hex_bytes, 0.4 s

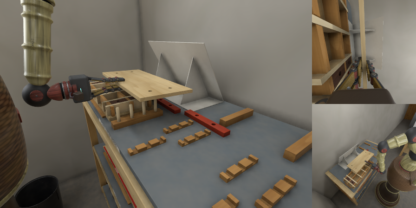R -151 179 660, 86 3 50, 3 -100 2, 12. Base. Camera 321, -1 38 92, 100 3 0

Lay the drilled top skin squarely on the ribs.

BCC7EF6007CB8087FFFFF800800800
